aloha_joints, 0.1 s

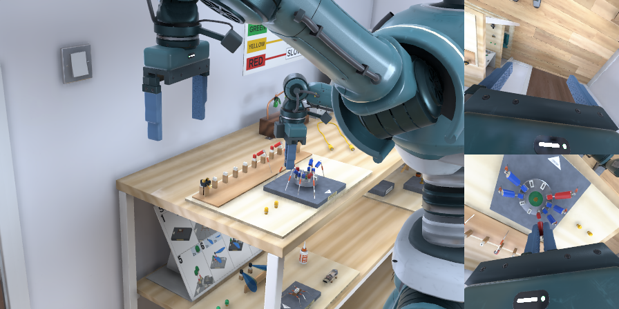R joints 18 43 -22 105 -132 103 169, 410 -314 88, 0 0 -100, -61 79 0, 9. L joints -29 126 41 119 121 -81 47, 370 265 372, 0 0 -100, 0 100 0, 110. Torso joints 481. Base. Camera -93 944 647, 44 -82 -37, -87 -49 3
[-0.498, 2.201, 0.709, 2.072, 2.104, -1.408, 0.827, 1.00, 0.315, 0.749, -0.379, 1.833, -2.312, 1.797, 2.957, 0.08, 0.481, 0.000, 0.000, 0.000]

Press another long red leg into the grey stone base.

[-0.498, 2.201, 0.709, 2.072, 2.104, -1.408, 0.827, 1.00, 0.310, 0.743, -0.386, 1.821, -2.322, 1.782, 2.952, 0.00, 0.481, 0.000, 0.000, 0.000]
